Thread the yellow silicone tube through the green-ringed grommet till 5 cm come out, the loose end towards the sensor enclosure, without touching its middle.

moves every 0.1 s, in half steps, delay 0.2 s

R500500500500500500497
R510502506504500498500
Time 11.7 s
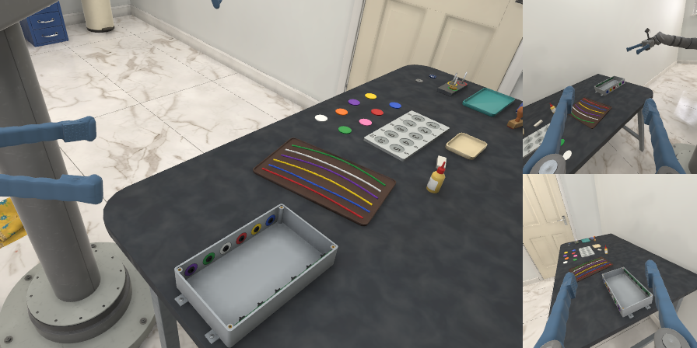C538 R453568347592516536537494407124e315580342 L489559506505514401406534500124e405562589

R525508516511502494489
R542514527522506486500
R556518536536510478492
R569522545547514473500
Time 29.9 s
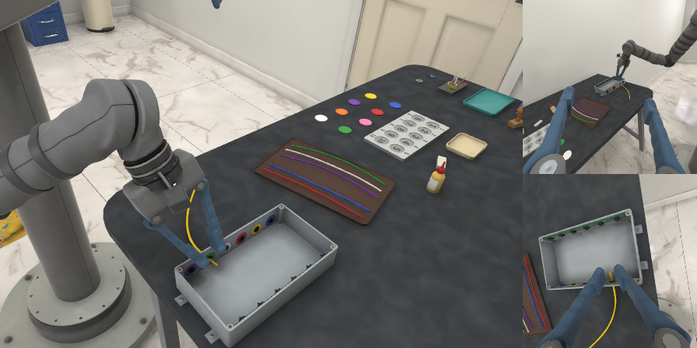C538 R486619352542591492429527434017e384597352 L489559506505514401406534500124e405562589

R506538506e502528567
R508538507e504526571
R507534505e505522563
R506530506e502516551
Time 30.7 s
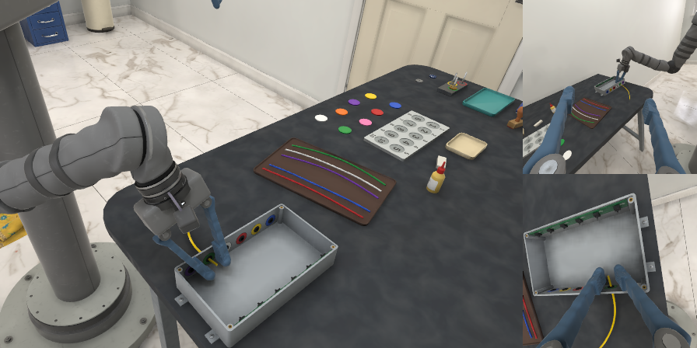C538 R487628354542591492430527434017e385604369 L489559506505514401406534500124e405562589

hold
hold
hold
hold
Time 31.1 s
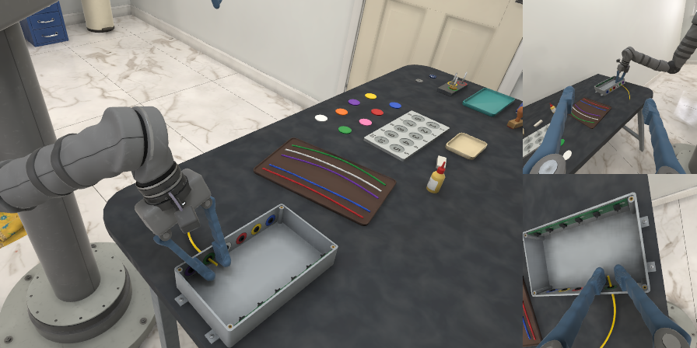C538 R487629354541591492429526434012e385604370 L489559506505514401406534500124e405562589

hold
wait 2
R507502492498500496500
R517502484497502495500e510504522
R524502473494502494500e517504536
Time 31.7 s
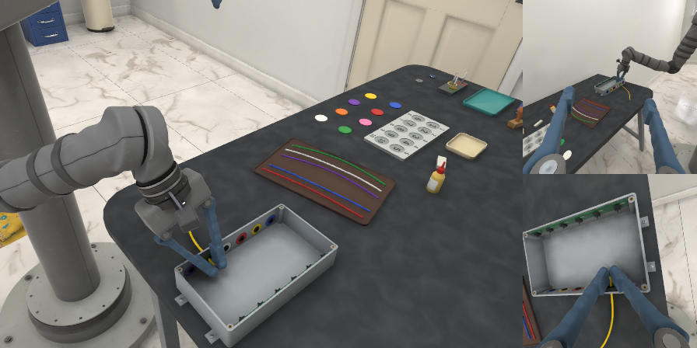C538 R488628354541591492429526434002e385604370 L489559506505514401406534500124e405562589

R530502471492504493500
R529500469492504493500
R524502473492502493500
R516500480
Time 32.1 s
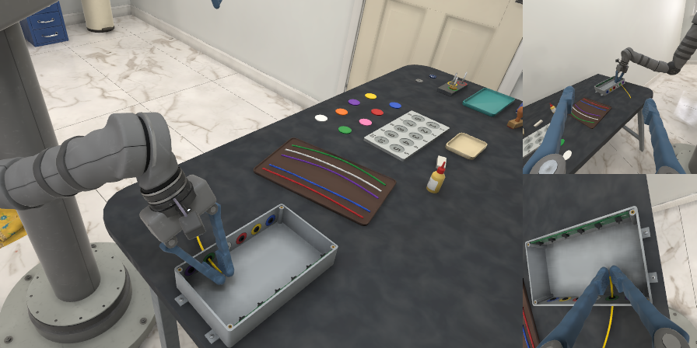C538 R491629350544589489430527434002e388604374 L489559506505514401406534500124e405562589

R509500491
hold
hold
hold
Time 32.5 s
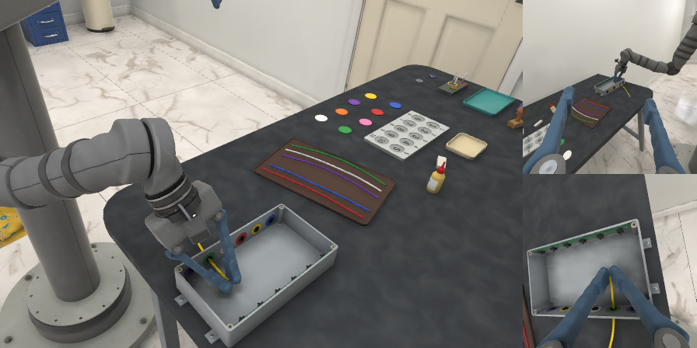C538 R494629347546588486430526434002e389604375 L489559506505514401406534500124e405562589

R500500500500500500516
hold
hold
hold
R500498500
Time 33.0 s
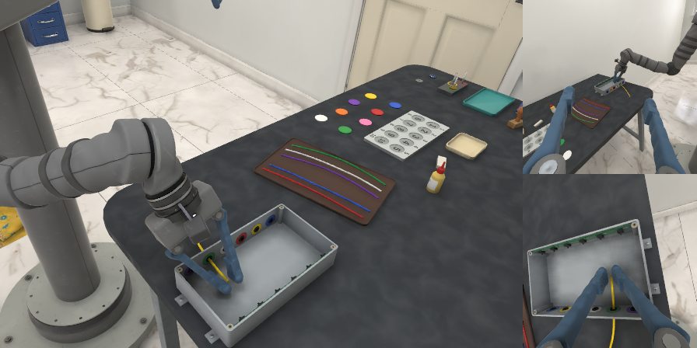C538 R494629347546587486430526434017e389604375 L489559506505514401406534500124e405562589

R497488499
R492474502
R481444503
R471416509497502499522
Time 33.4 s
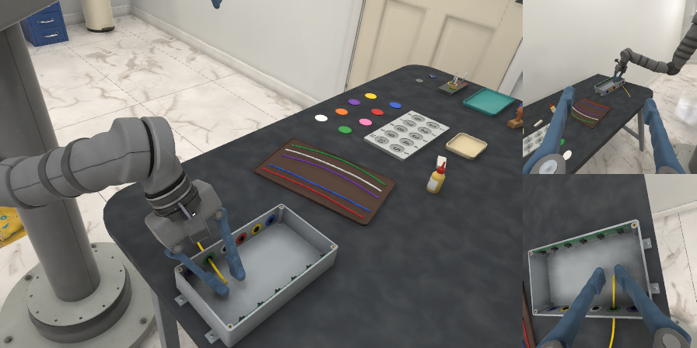C538 R494628347546587486430526434018e389604375 L489559506505514401406534500124e405562589

R456396519493502499500
R442390536487502498540e483484434
R434396547483504498540e480480425
R431408553483504498540
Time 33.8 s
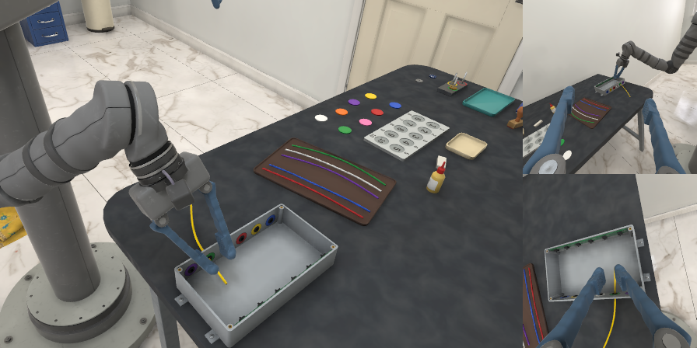C538 R489615349547587483429525434018e388603370 L489559506505514401406534500124e405562589

R442430545486502499526
R457450534488502499500
R475472520
R488486511
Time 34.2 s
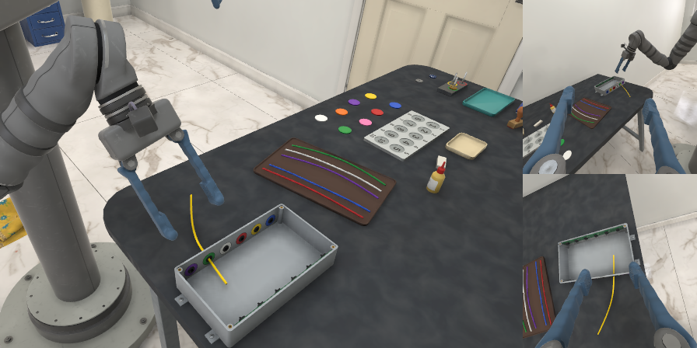C538 R479600356548583474429520433070e385600359 L489559506505514401406534500124e405562589

hold
R498498501
hold
hold
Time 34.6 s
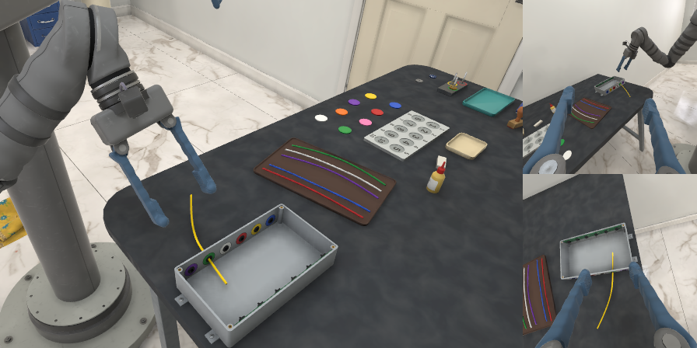C538 R476598358548583472428519433070e386598354 L489559506505514401406534500124e405562589

hold
hold
hold
hold
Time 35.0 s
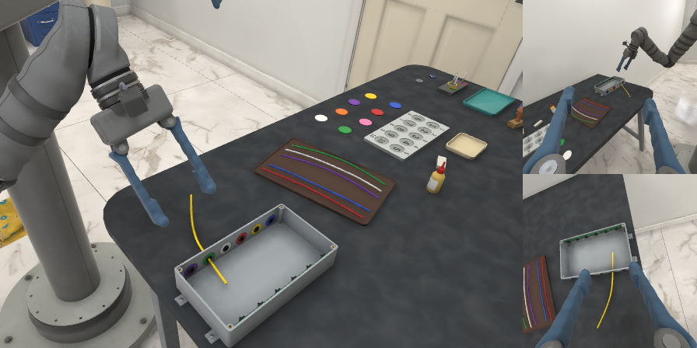C538 R476597358548583472428519433070e386598354 L489559506505514401406534500124e405562589

hold
hold
hold
hold
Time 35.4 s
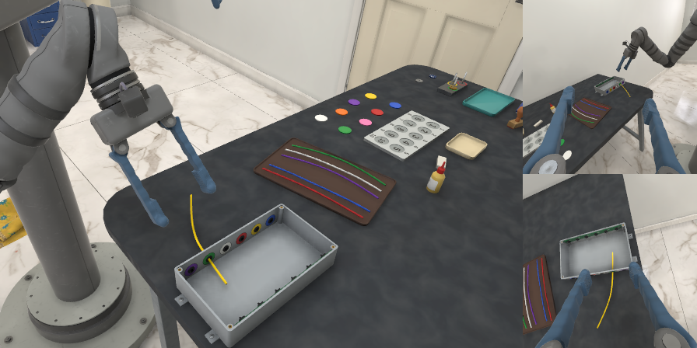C538 R476597358548583472428519433070e386598354 L489559506505514401406534500124e405562589

done
